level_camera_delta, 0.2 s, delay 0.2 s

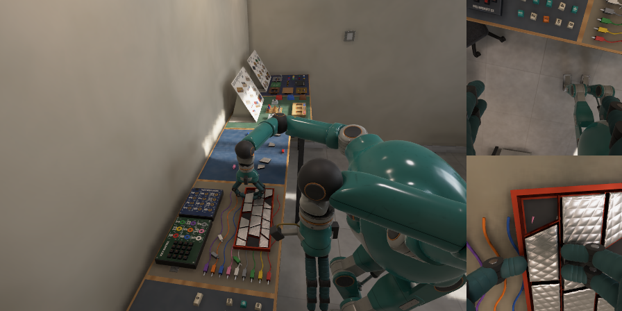R 7 768 917, 3 100 0, 98 -3 -18, 33, tips 0 -26 130, 12 24 131, -12 24 131. L 121 520 374, 0 100 0, 5 0 100, 126, tips 0 75 145, 12 -74 147, -12 -74 147. Base. Camera 786, -4 52 85, 100 8 0

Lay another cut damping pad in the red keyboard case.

R509474526500538500503t500499500i500501500m500501500 L500500500 B500500500
